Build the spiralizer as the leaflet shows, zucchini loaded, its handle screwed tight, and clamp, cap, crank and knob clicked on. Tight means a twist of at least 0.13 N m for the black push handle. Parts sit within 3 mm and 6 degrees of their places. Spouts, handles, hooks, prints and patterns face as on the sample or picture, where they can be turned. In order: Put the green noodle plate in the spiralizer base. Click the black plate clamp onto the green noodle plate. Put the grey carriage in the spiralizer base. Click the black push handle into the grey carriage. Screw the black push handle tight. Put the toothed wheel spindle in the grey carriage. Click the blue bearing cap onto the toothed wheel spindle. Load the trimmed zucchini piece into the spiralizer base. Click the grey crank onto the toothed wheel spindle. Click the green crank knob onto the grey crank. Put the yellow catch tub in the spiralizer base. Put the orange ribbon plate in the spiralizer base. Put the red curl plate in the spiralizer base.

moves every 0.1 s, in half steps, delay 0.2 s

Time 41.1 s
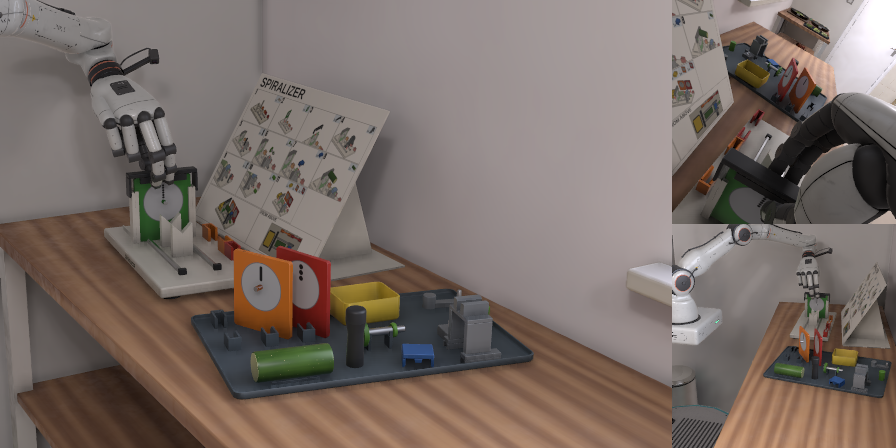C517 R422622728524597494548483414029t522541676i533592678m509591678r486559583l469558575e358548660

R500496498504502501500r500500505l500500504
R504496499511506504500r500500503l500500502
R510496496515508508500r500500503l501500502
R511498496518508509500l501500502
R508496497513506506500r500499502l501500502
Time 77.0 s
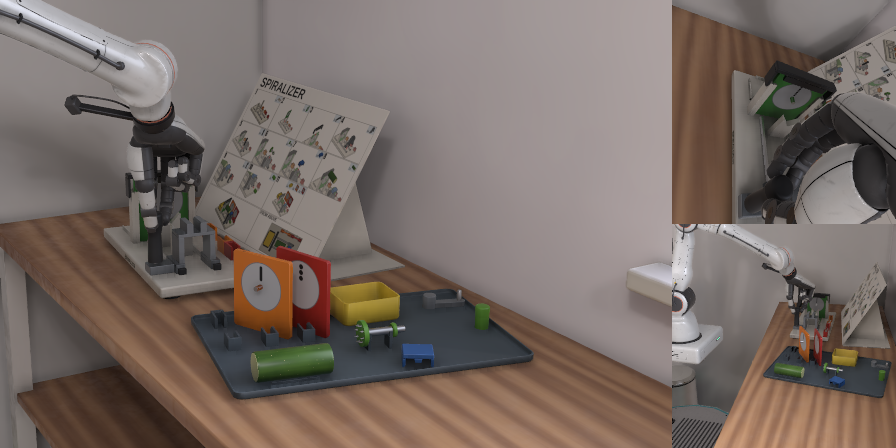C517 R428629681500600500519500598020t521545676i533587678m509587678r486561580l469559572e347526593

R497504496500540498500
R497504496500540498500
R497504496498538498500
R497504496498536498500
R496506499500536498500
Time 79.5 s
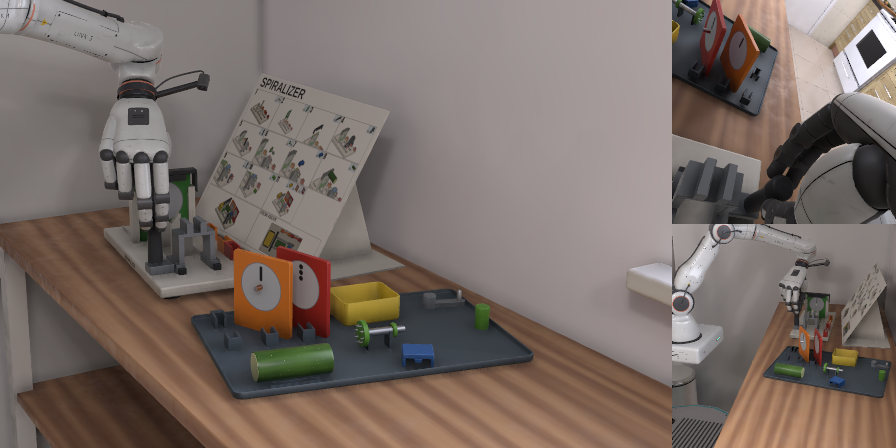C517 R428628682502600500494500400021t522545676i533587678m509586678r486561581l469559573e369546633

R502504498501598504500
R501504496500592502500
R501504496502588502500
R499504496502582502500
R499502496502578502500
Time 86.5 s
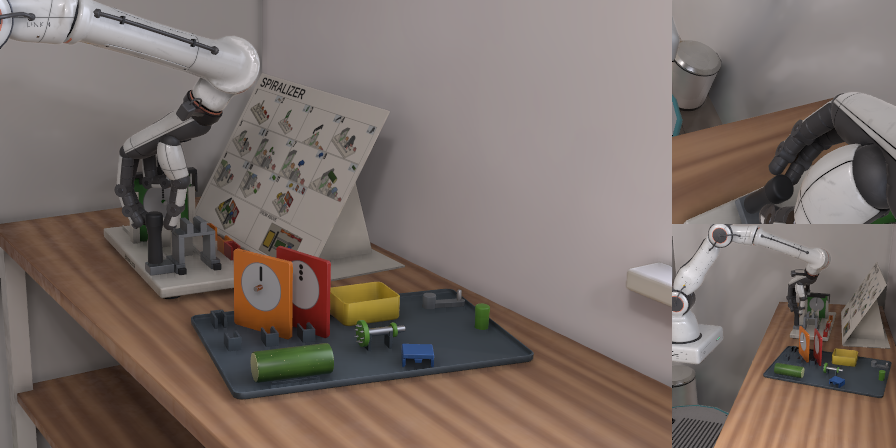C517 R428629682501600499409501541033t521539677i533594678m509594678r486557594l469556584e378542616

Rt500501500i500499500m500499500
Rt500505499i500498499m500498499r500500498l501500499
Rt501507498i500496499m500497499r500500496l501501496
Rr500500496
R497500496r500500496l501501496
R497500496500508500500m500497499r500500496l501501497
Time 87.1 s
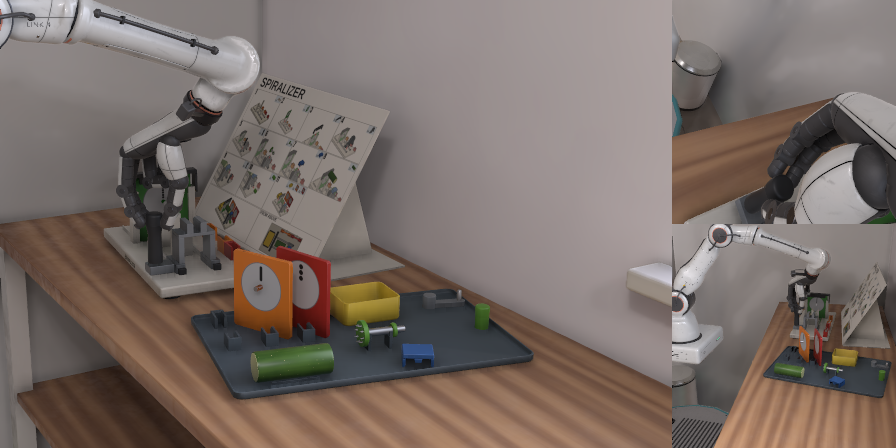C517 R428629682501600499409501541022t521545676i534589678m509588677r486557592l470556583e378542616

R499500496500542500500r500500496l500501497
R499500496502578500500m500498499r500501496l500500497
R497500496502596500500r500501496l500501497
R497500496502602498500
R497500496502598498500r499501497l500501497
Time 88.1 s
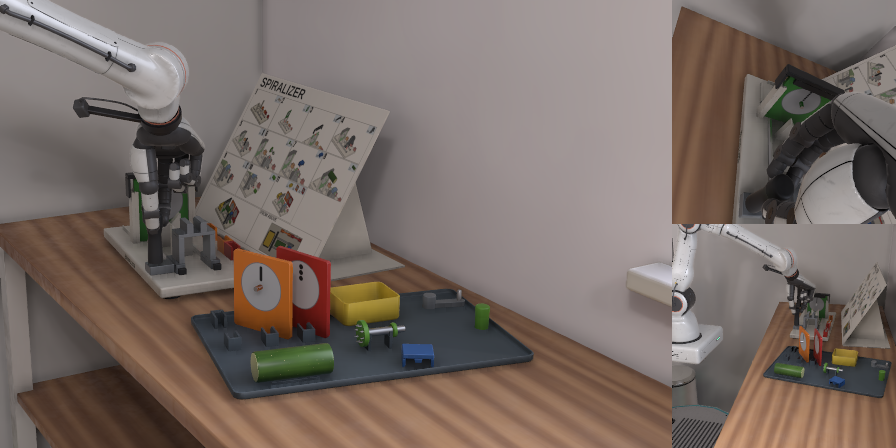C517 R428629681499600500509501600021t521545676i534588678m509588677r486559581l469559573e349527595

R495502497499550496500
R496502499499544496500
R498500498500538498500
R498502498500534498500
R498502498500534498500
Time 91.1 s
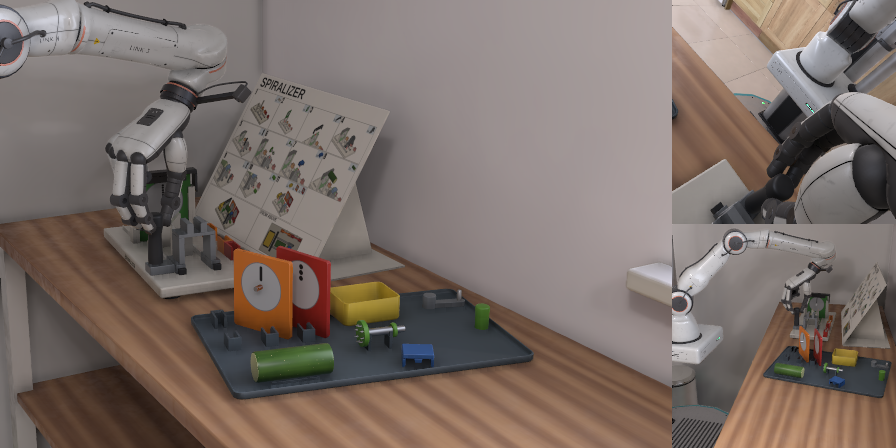C517 R428629682502600498423501436021t522545676i534588678m509588677r486560581l469559573e381553632

R497500496504574501500
R497498496504540501500
Rt501504499m500499500
Rt500501500i500499500m500499500
Rt500499500i500501500m500501500
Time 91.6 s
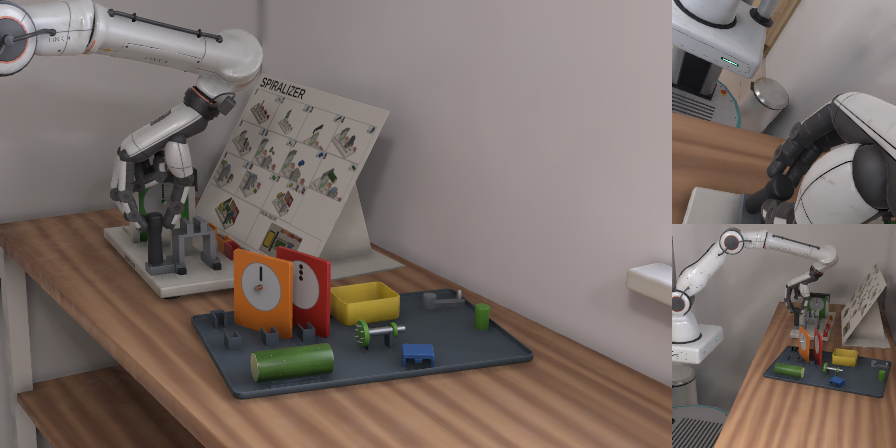C517 R428629682501600498401501489021t521545676i534588678m509587677r486560581l469559573e383549626

Rt500499500i500502500m500502500
Rt500498500i500503500m500503500
Rt500498500i500503500m500503500
Rt500497500i500503500m500503500
Rt500498500r500499501l500499501
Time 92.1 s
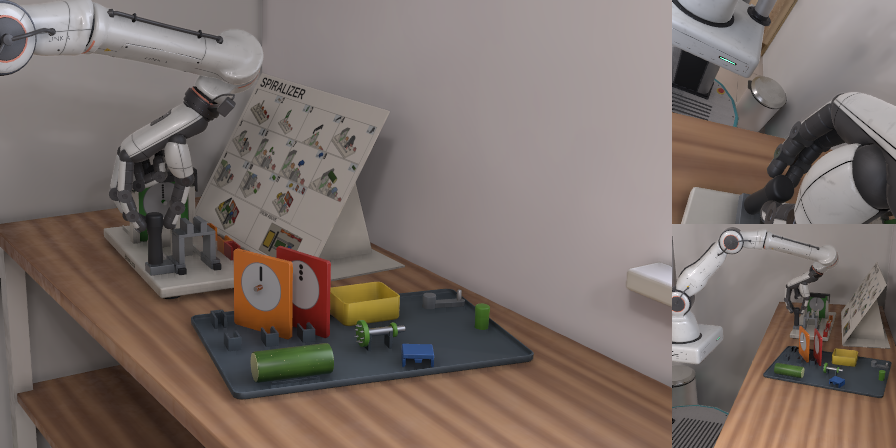C517 R428629682501600499401501489027t521542676i534590678m509590677r486560581l469559573e383549625

Ri500502500m500502500r500497504l500499502
Rr501498509l500498507
R500498498500492500500t500499500l500499505
R500498498500460500500r500499505l501499503
R498500498500432500500r499500503l501500502
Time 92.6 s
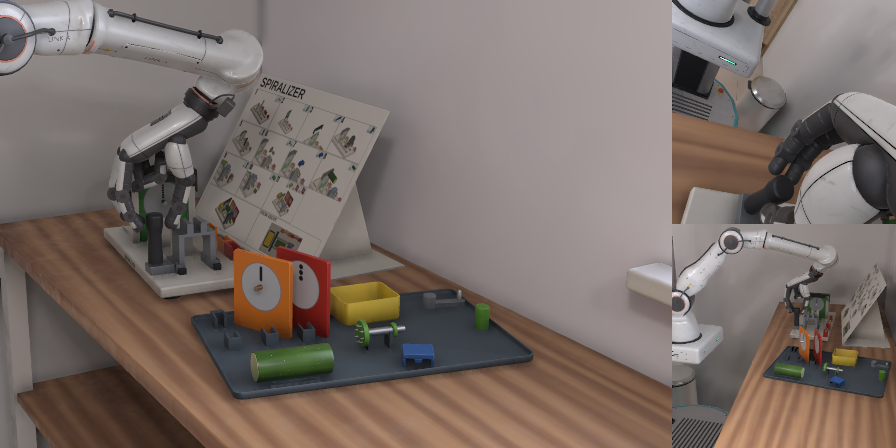C517 R428629682501600499401501488032t521540676i534593678m509593677r486557587l469557578e383550626

R496500501500420500500r499500503l501500502
R498500500498414500500m500501500r500500503l500500502
R498500498498408498500r500500502l500500502
R496500499498402498500l500500502
R495498497498396498500l501500502
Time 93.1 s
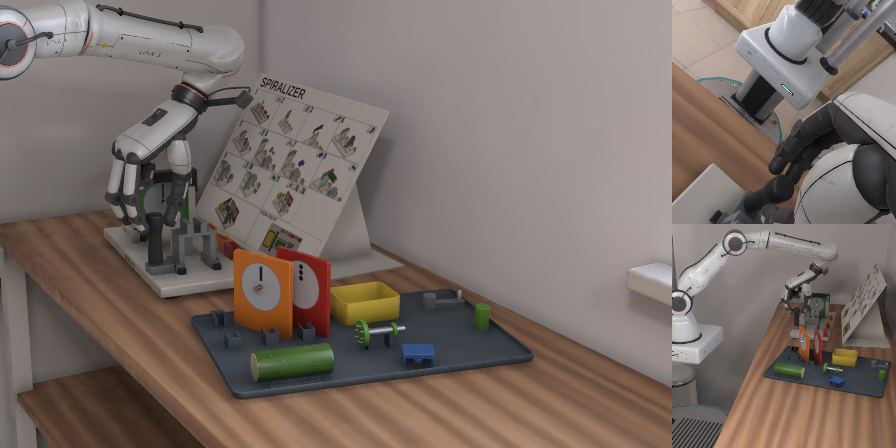C517 R428630682501600500430501429033t521539676i534594678m509594677r486557593l469556581e378551634

R497498496498394498500
R497496496498392498500l501499501
R497496496498392498500l500499501
R497496496500392498500
R497496496500396500500
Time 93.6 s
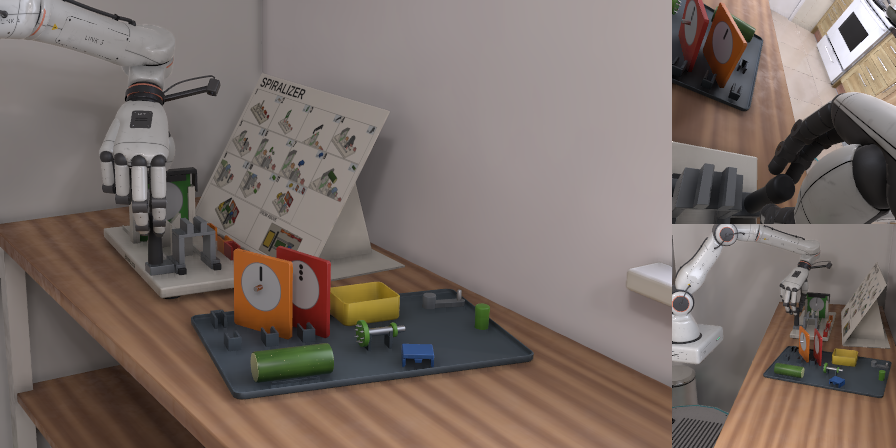C517 R428630682501600500513500401033t521539676i534594678m509594677r486557594l470556584e364542630

R495496497502396500500
R496496499502400498500
R497496496502402498500
R497496496504408499500
R499496496504410499500
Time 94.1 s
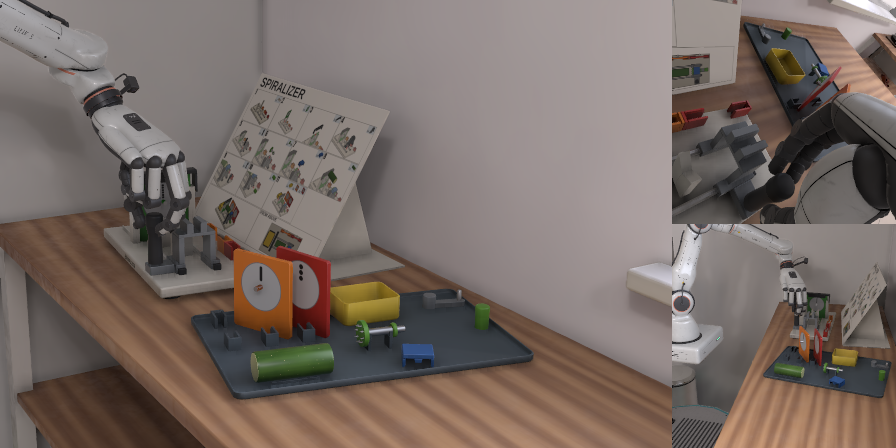C517 R428630682500600499594499466033t521539676i534594678m509594677r486557594l469555584e346528603

R499496496504420499500
R499496496504440499500
R500496498504458499500
R500496498504462499500
R502496498502462500500
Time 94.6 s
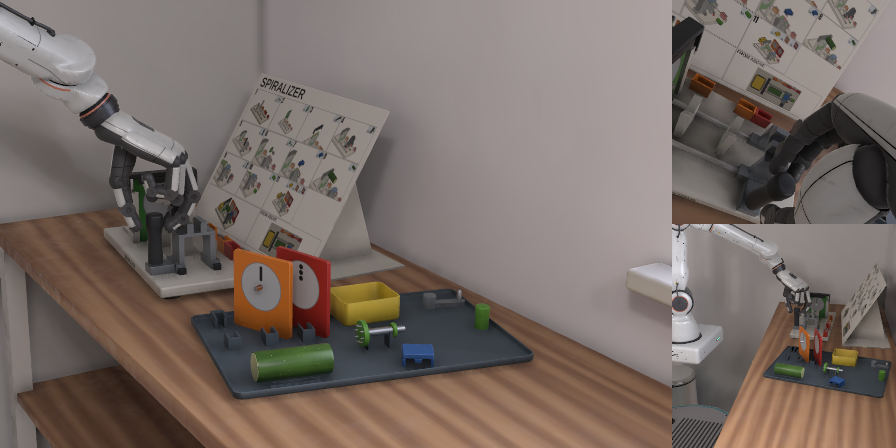C517 R427630681501600499593500536033t521539676i534594678m509594677r486557594l469555584e340526590

R501496496502464500500
R502498498502464502500
R502498498502466502500
R502498498502466502500
R500498498502466502500
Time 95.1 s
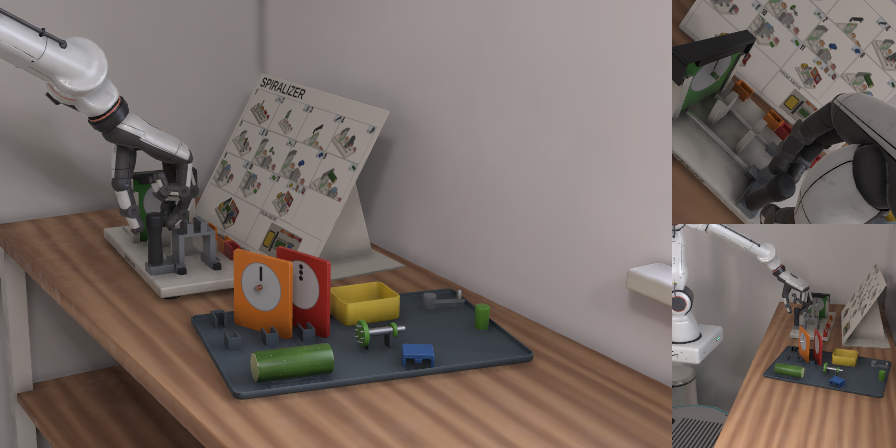C517 R427630681501600499577500564033t521539676i534594678m509594677r486557594l469555584e339525589

R502498498502466500500
R502496498502466500500
R502498498502464502500
R500500498502458502500
R502498500502452502500
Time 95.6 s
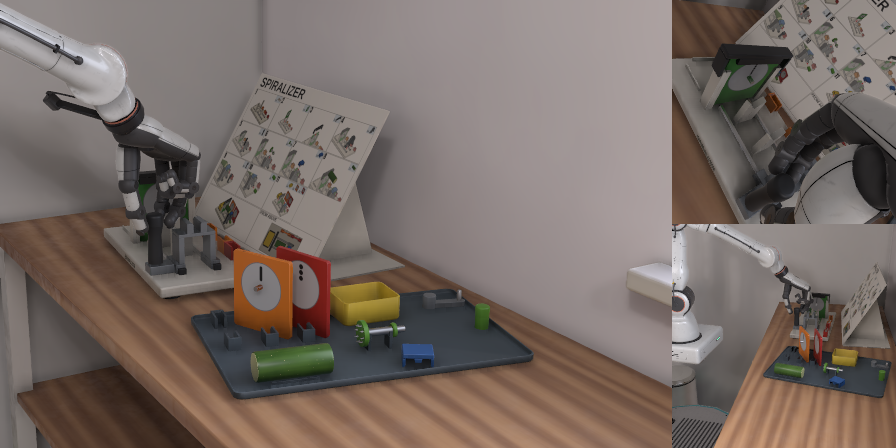C517 R428629681501600499548500588033t521539676i534594678m509594677r486557594l469555584e342526591

R502498500500450502500
R502498500500446502500
R500498498500436502500
R500500498500424502500
R502500498498414502500
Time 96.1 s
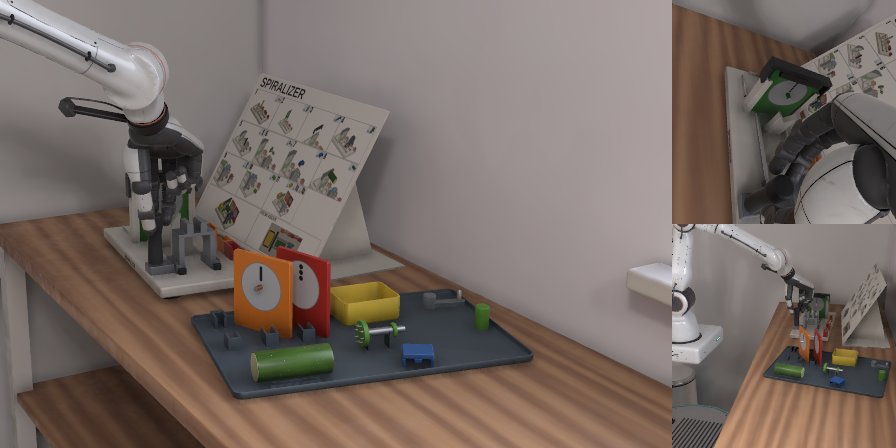C517 R428629681501600500501500600033t521539676i534594678m509594677r486557594l469555584e353528597

R502500500498404502500
R502502500499400504500
R500502498497402505500
R500502498496418503500
R498500498496458503500
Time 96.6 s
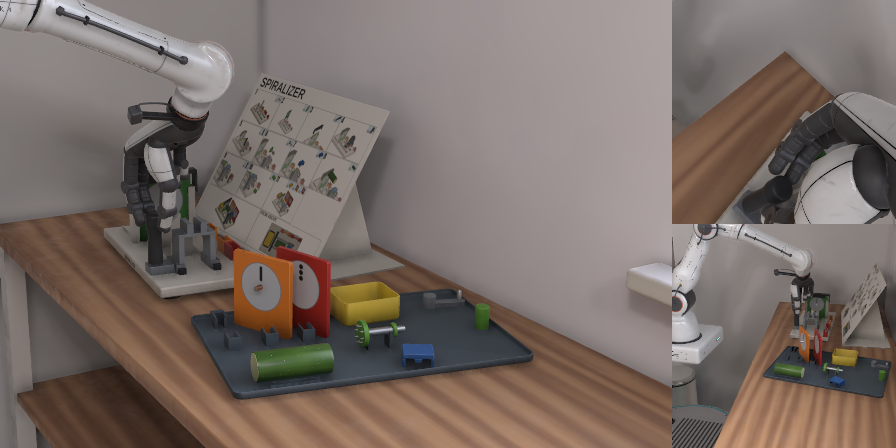C517 R428629682502600501424501565033t521539676i534594678m509594677r486557594l469555584e375538611

R498500498496490503500
hold
hold
hold
R501496496
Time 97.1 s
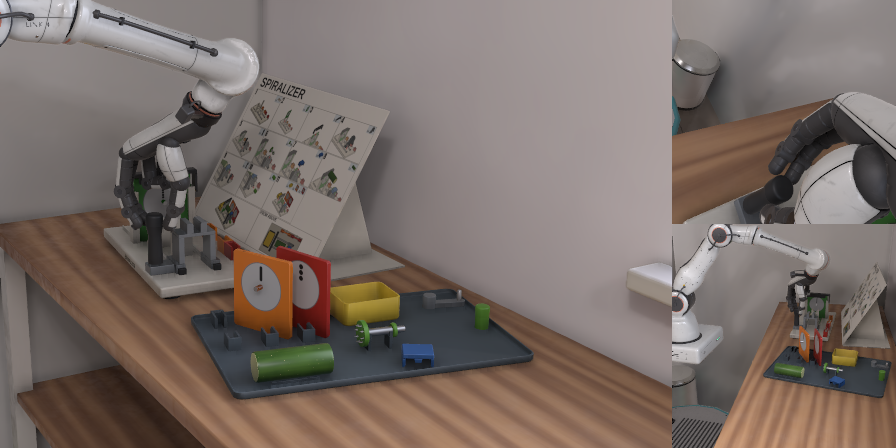C517 R428629682501600500409500541033t521539676i534594678m509594677r486557594l469555584e378542615

Rt501502500i500498500m500498500
Rt501504500i500496500m500496500
Ri500496500
Rt500503500i500496500m500496500
Rt500503500i500497500m500496500
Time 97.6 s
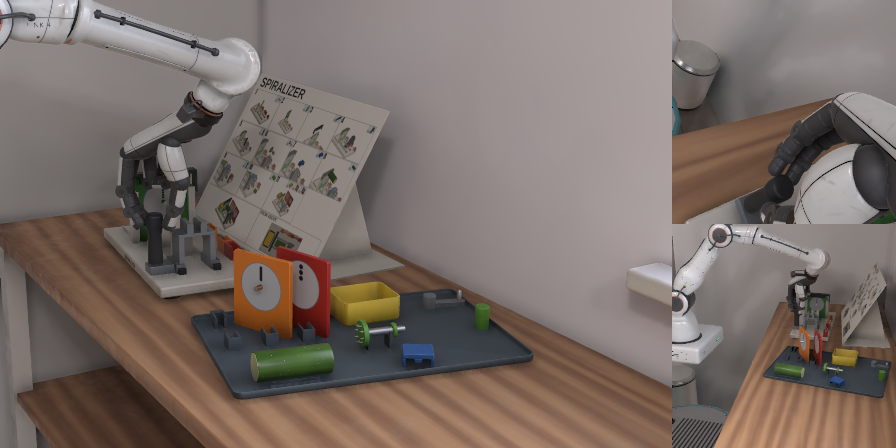C517 R428629681500600500409500541026t522543676i534590678m509591677r486557594l469555584e379542615

Rt500501500i500499500m499500500
Rt500503499i499499499m500500499r500501497l501501497
Rr500500496l501501496
Ri500498500m500499500r500500496
Rt500502500i500497500r500501496l500501497
R499500496500506498500
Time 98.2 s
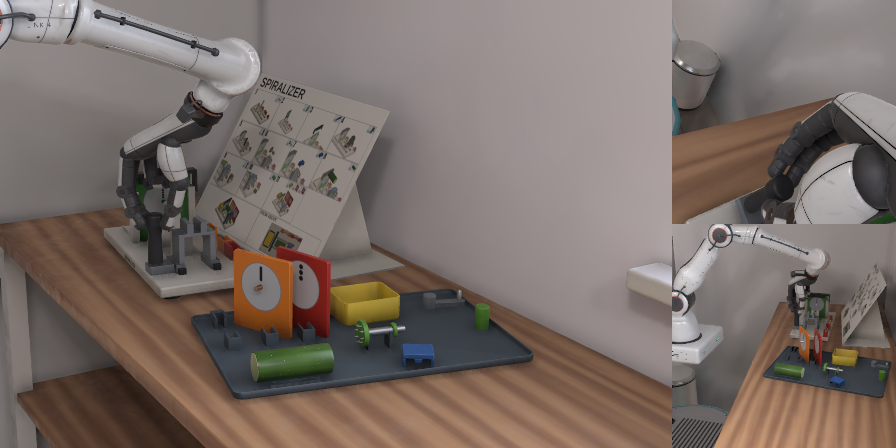C517 R428629681500600500409501541023t522545676i533589678m509589677r486557590l470556581e379542615

R499502496498540498500t500503500m500499500r500501497l500500498
R499500496500576500500l500500498
R499500496502594500500t501504499i499497499m500498500r500501497
R499500494502598498500t501505499i499496499m500497500l501501498
R497498494502596498500m500497499r500501497l501501497
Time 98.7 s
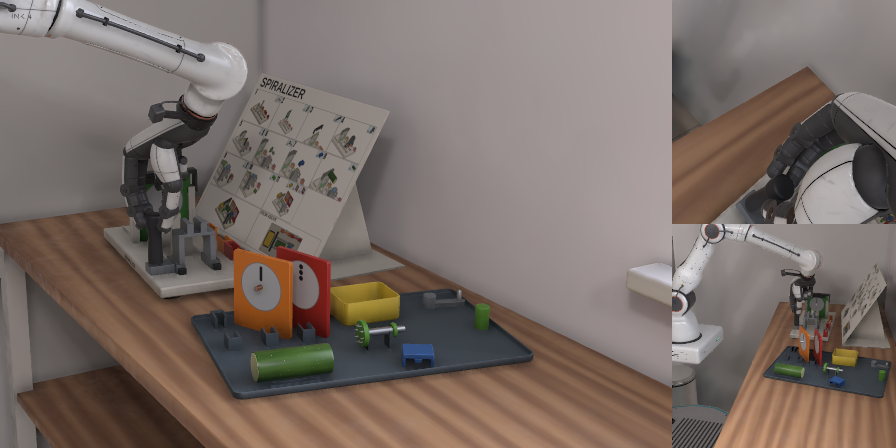C517 R428630681500600498438501579022t521545676i534588678m509588677r486558585l469557577e370535607

R497500494504592497500t501505499r499501497
R497500496503580495500r499501497l500501498
R497500496501568496500r499501498
R497500496502562498500
R497500496502554498500
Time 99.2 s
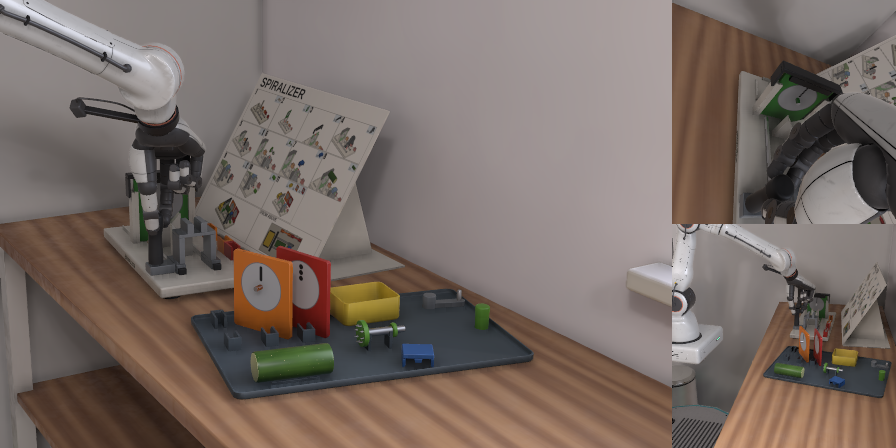C517 R428630681499600499514501599021t521545676i534588678m509587677r485560581l469559574e350527595

R497500496499544496500
R497500496497538496500
R498502498500536498500
R498502498500536498500
R497500496500534498500
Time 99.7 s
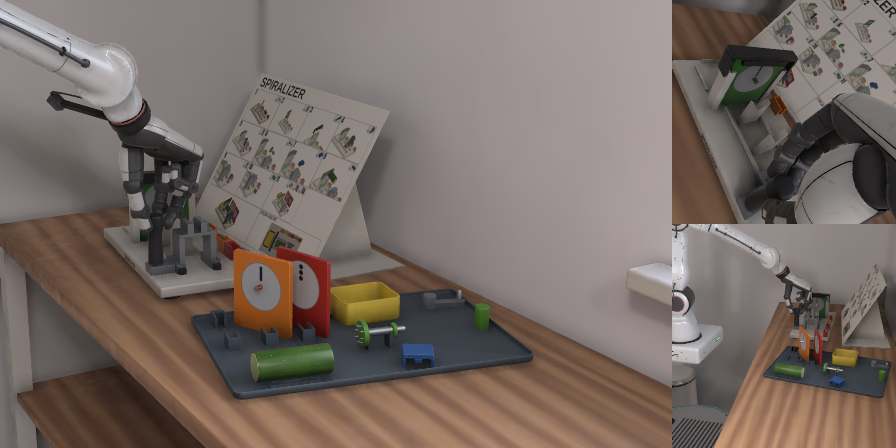C517 R428629681500600500555500584021t521545676i534588678m509587677r485560581l469559574e341526590

R498502498500534498500
R498502498498534500500
R498502498498534500500
R498502498498534498500
R497502496498534498500
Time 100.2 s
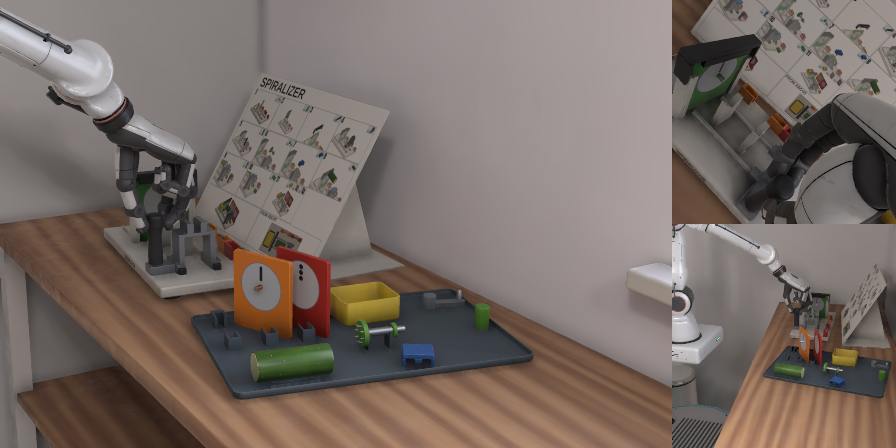C517 R428629681500600501579500561021t521546676i534588678m509588677r485560581l469559574e339525589

R497502496498540500500
R500502498498548500500
R500502498498550498500
R500502498498556498500
R500504498498574500500
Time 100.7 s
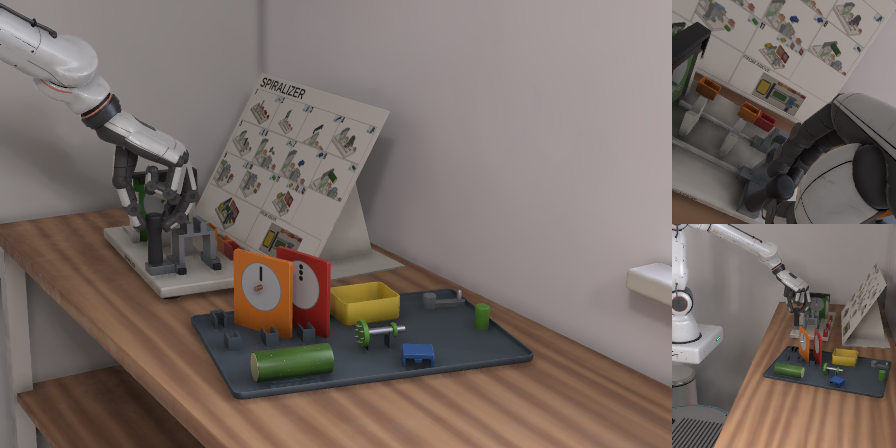C517 R428629681500600501595500530021t522546676i534588678m509588677r485560581l469559574e340526590

R500504498498590500500
R498502498496594501500
R498504500496584501500
R498504500496548501500
hold
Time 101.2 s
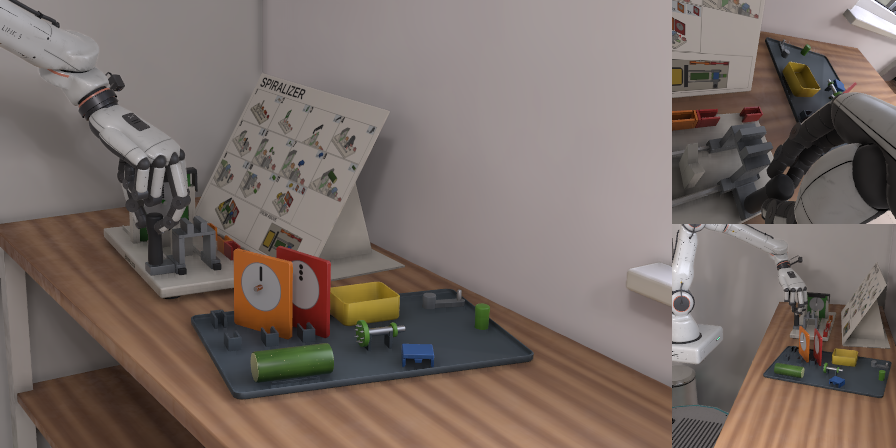C517 R428629682502600502586499450021t522545676i534588678m509587677r485560581l469559574e349529609

hold
Rt501506498
Rt502517495i499491497m500493497r500500501l501499501
Rt503530489i498485495m499487494
Rt504537485i497481493m499483492r500501500l501500500
Rm499484493r500501498l500501499
R499502496l500501498
R499504496500502502500t504535486r500501498
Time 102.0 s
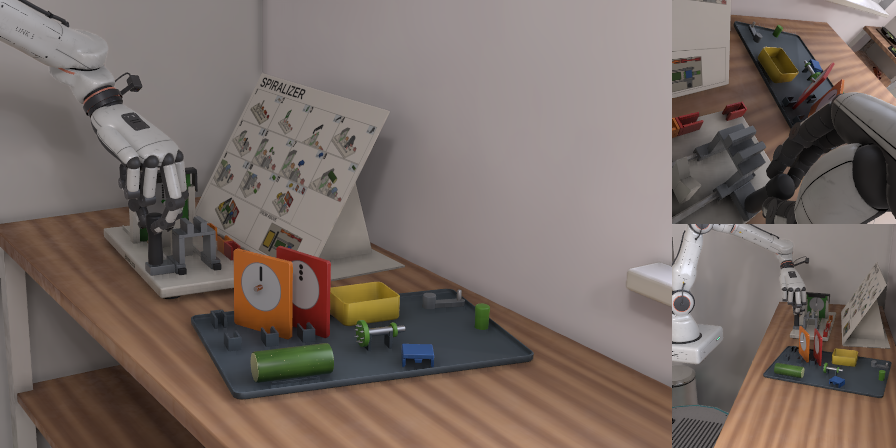C517 R428629682502600500583499444018t522547675i534587678m508586676r486560581l469559574e350530611

R499504496500532502500
R499504496500572500500t504534487i497482494
R500504498498570500500
R500504498498532502500t504532488i497483494m500485494
R499504496
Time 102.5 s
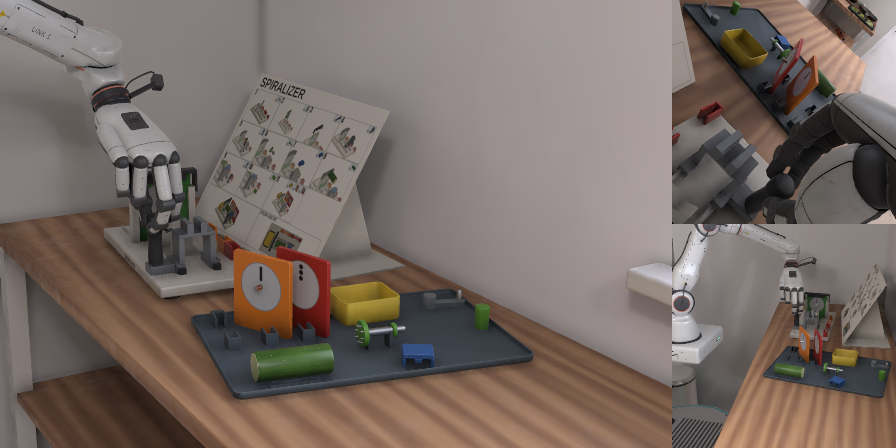C517 R428629682503600500556499417018t521547676i535586678m508586677r486561580l469559573e356535620

Rt504531488m500486494
Rt503530489i496484495m499487494
R499504496500530502500i496485495
R500504498500574502500t503529489
R500506498498572502500
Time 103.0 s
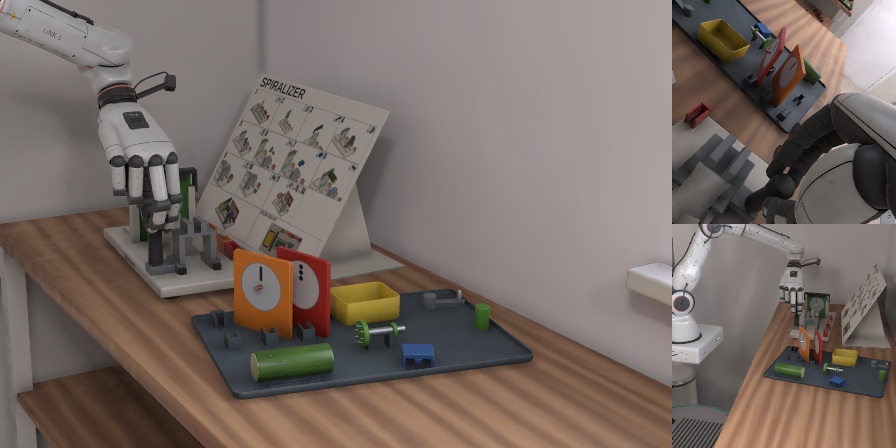C517 R428629682502600501546500411018t522547676i534587678m508586677r486561580l469559573e358536623

R500506498498536502500
hold
R497504496
hold
R497504496500528502500
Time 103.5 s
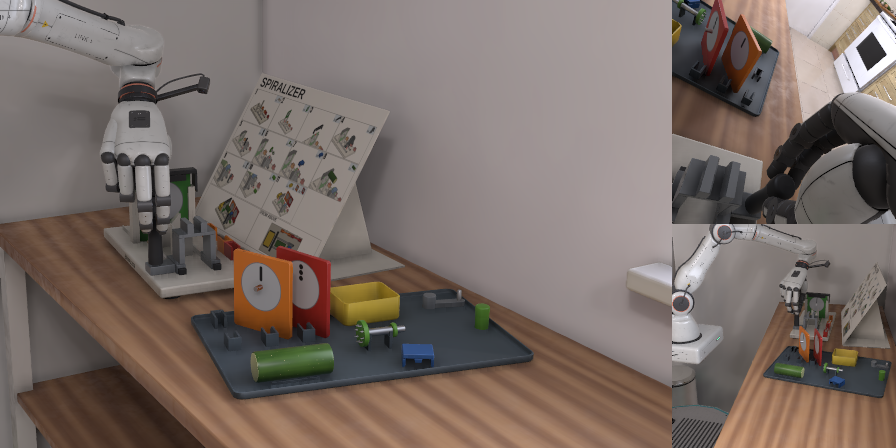C517 R428630682502600500515499401018t521547676i533587678m508586677r486561580l469559572e364542630

R499504496500572502500
R500504498500572502500
R500504498500534502500
Rt503530489i498483494
hold
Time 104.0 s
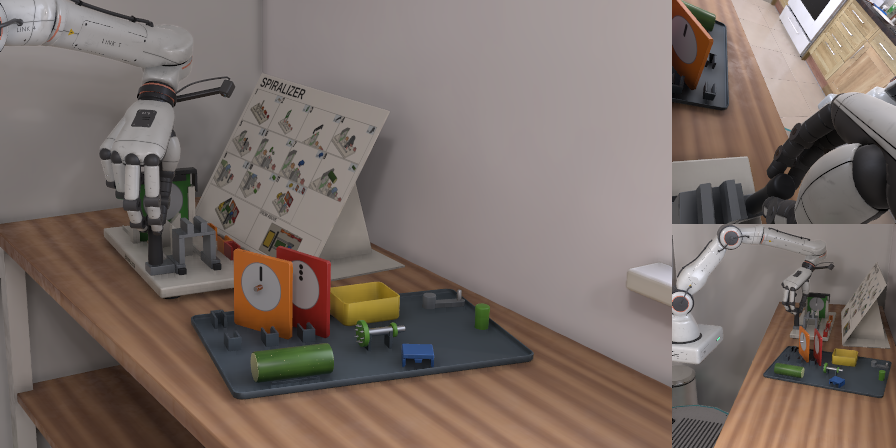C517 R429630682502600499475500403018t521547676i533587678m508586677r486561580l469559572e370547633

R498504498500500502500
R498504498500528502500
R499504496502572502500
R501504496502572502500
R499504496500536502500
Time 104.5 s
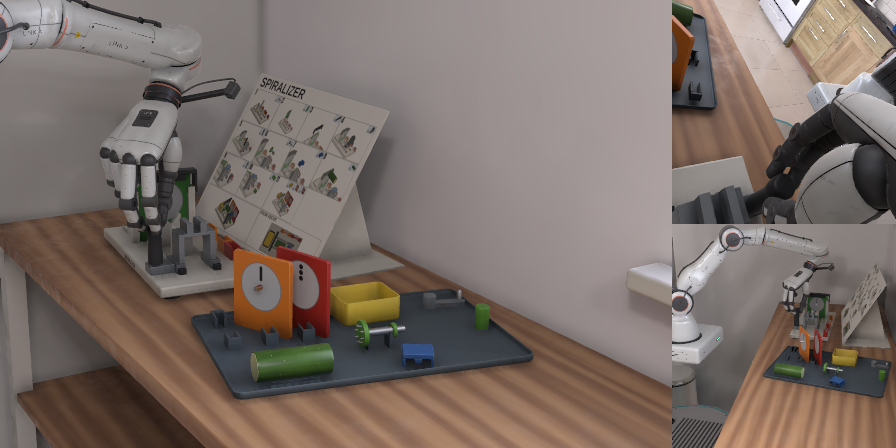C517 R428630682502600499451501413018t521547676i534586678m508586677r486561580l469559572e375550634

R498504498
hold
hold
R499504496502522502500
R499504496502560502500
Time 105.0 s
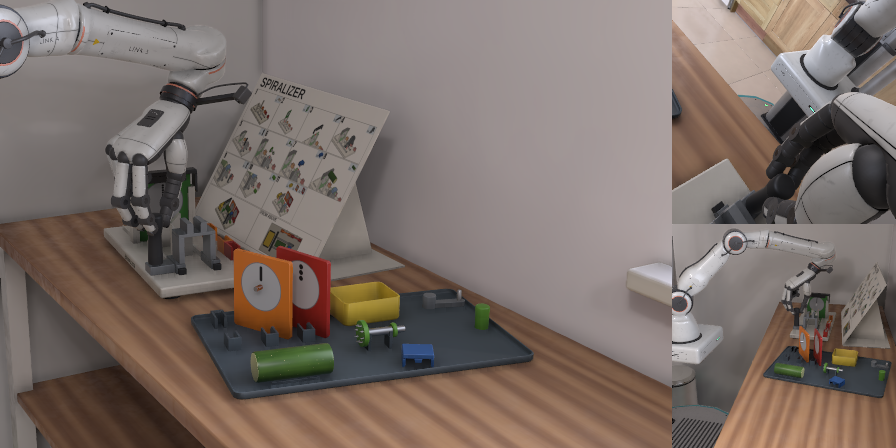C517 R429630682502600499437500422018t521547676i534586678m508586677r486561580l469559572e378552634

R499504496502572502500
R500504498502544502500
R500504498502514502500
hold
hold
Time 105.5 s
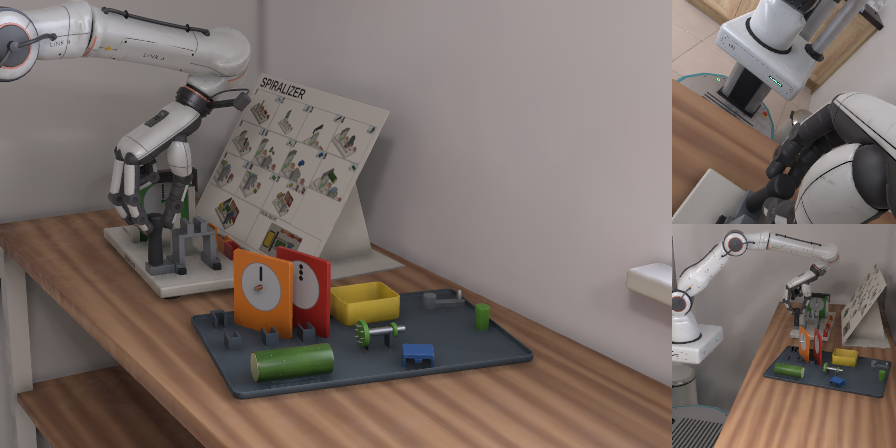C517 R429630682502600499411501453018t521547676i534586678m508586676r486561580l469559572e382552631

R499504496502534500500
R499504496502570500500
R499504496502560502500
R500504498502528502500
hold
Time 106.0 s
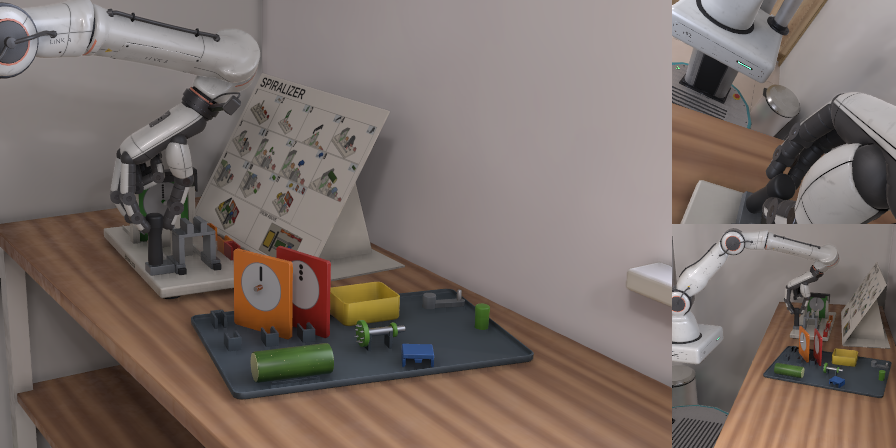C517 R429630681501600498401501487018t521547676i534586678m508586676r486561580l469559572e383550626

hold
R499502496
R499500496t503523492i497488496m500490496
R498500498t501508498i499496499m500497499
R498500498t500499500i500501500m500501500
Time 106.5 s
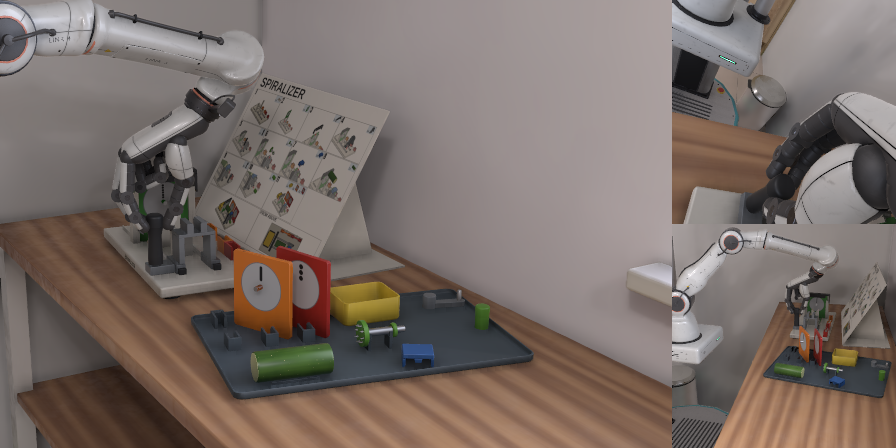C517 R429630681501600499400501490018t521547676i534586678m508586677r486561580l469559572e383549625

Rt500499500m500501500
Rt500499500i500502500m500502500
Rt500499500i500502500m500502500
Rt500495500i500505500m500505500r500499502l500499502
Rt501494500i500505500m501506501r500500505l500500504
Rt501496500m501504501r500498505l500499505
Rr500496506l501497508
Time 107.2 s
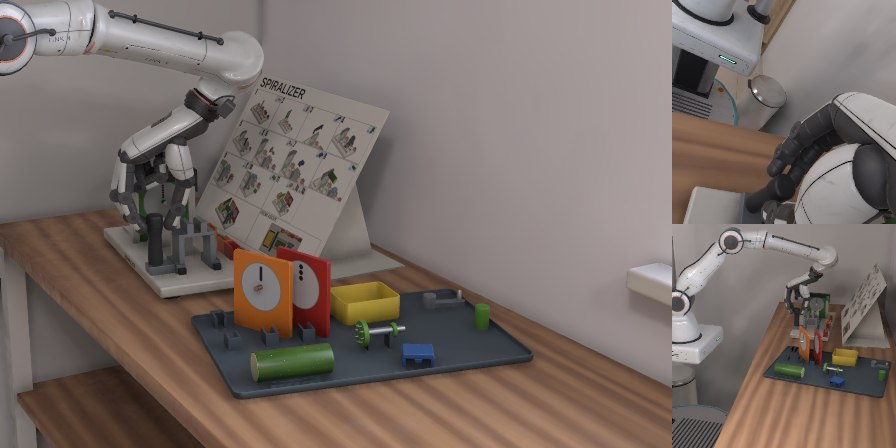C517 R429630681501600499401501490029t521541676i534591678m508591677r486560581l468559574e383549625

R500498498500494500500r500497506
R500498498500464500500i499500500r500498505l501498504
R498498498500434500500r500500503l501500502
R498498500500420500500r500500503l501500502
R498500500500414500500
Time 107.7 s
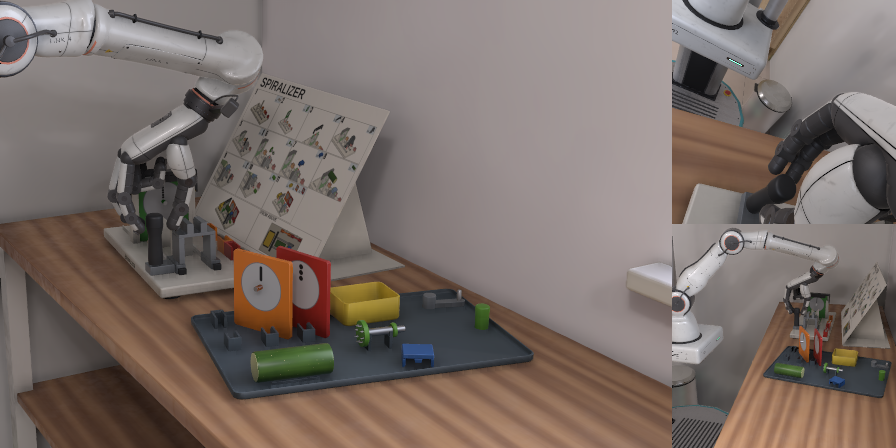C517 R429630681501600499402501478034t521539676i534594678m509594678r486556590l469556582e383550627

R496502499498410500500r500501502
R496500499498404498500
R498498498498396498500
R497496496498392498500
R495496497498392498500
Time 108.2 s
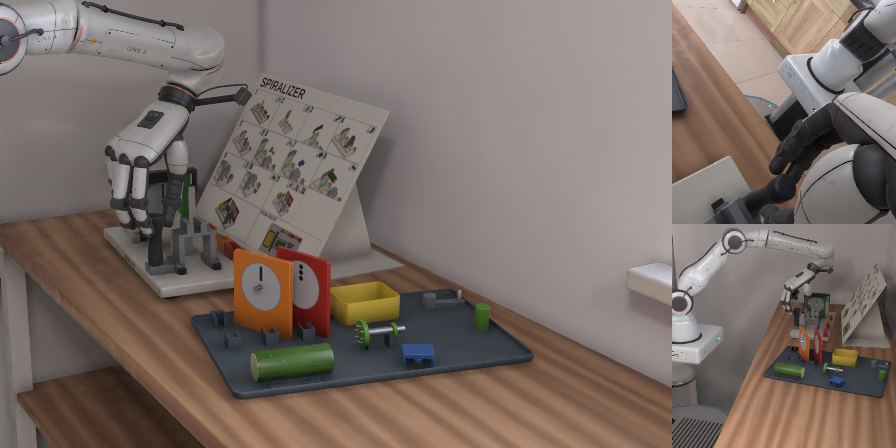C517 R428630682501600501459501409034t521539676i533594678m509594678r486557593l470556584e372548633

R495496497498392498500
R497496496500394498500
R497496496500396498500
R497496496500396498500
R498496498502398500500
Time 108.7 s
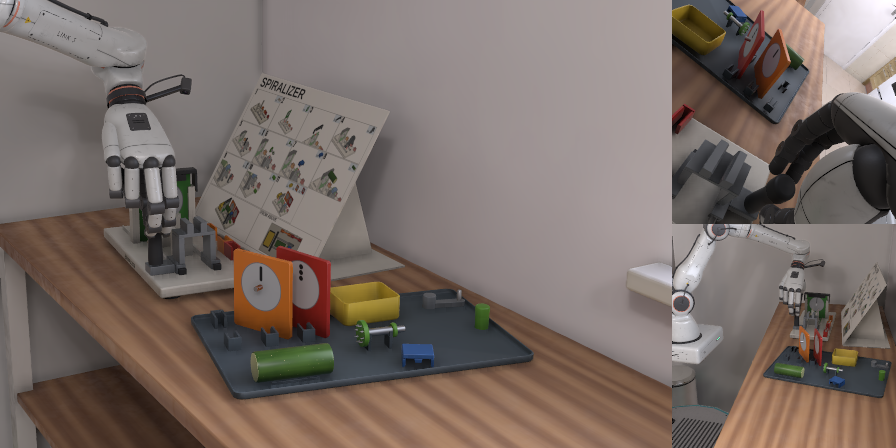C517 R428630682500600500548500412034t521539676i533594678m509594678r486557594l470556585e358536623

R497496496502402500500
R497496496504402499500
R497496496504404499500
R499496496504420499500
R499496496504440499500
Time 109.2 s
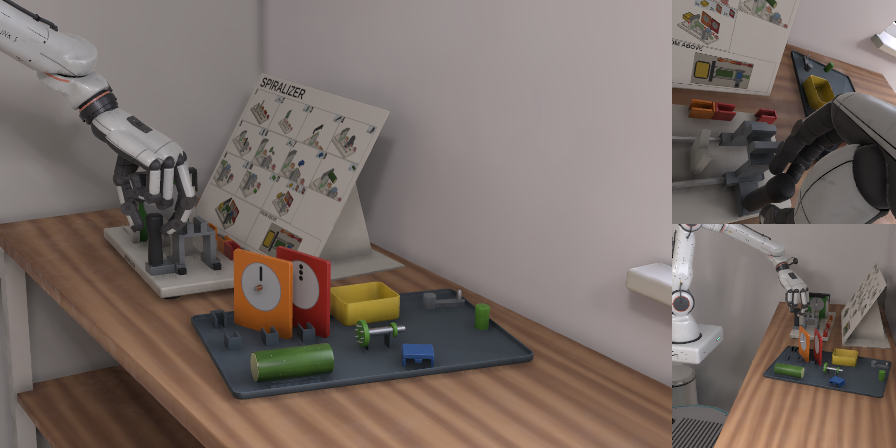C517 R428630681500600499600500499034t521539676i533594678m509594678r486557594l470556585e343526595

R500496498504456499500
R500496498504460499500
R502496498502460500500
R502496498502462500500
R502496498502464502500
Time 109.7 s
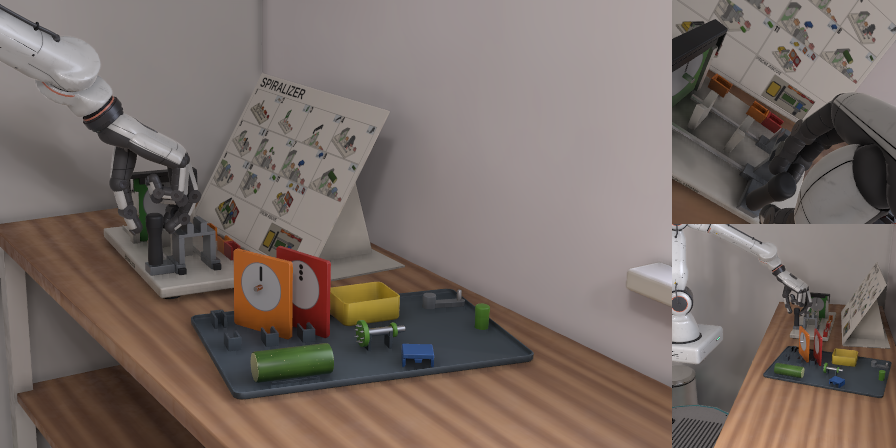C517 R427630681500600499587500550034t521539676i533594678m509594678r486557594l470556585e339526589

R501496496502466502500
R502498498504466499500
R502498498502468500500
R502498498502468502500
R502496498502464502500
